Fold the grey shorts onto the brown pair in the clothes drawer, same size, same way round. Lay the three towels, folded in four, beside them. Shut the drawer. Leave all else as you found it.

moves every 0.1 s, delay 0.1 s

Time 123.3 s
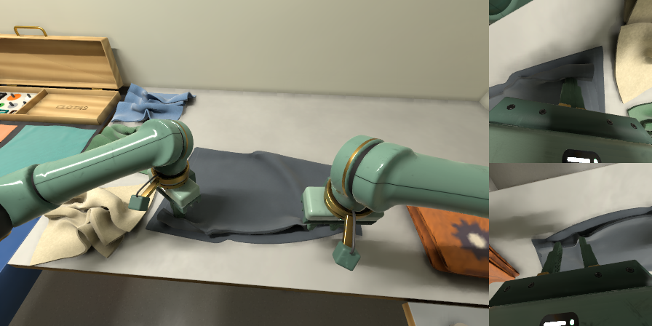C549 R539609303500598517400500502033e610563279 L462624316493599492424500565000e401578288 E506549

L486500485503500497500
L485501485504500498500
L485501486503500498500
L485500486503500497500
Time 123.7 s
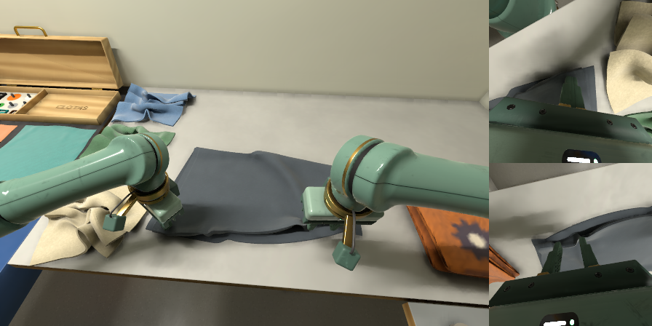C549 R539609303500598517400500502033e610563279 L454625309498600498424500565000e392578280 E506549

L486500487503500497500e482501479
L491500492
L497500497
L500500500500500500500
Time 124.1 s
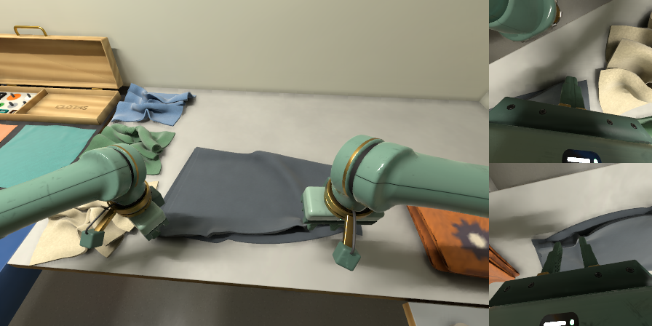C549 R539608302500598517400500502033e610563279 L451624306500600500424500565000e387578274 E506549

hold
L500499499
R499500500 L500498500500501500514
R495499499500497499500 L501492501501507501506
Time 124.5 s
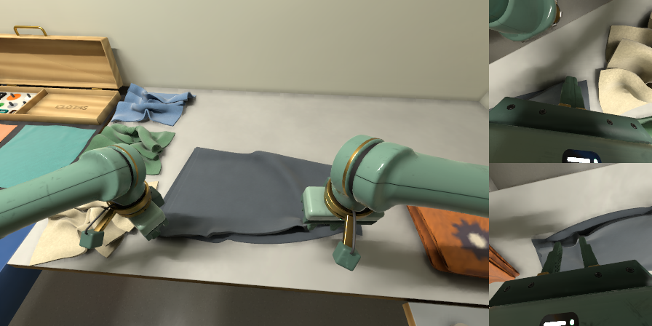C549 R539609302501598517400500502033e610563279 L451624306500600500425500566014e387577274 E506549

R490498498500493499505 L501486503501514502504
R488498498499491499500 L502484505501517502500
R487499498499491499500 L503483507501518502504
R487499499500491499500 L504484509501518502500
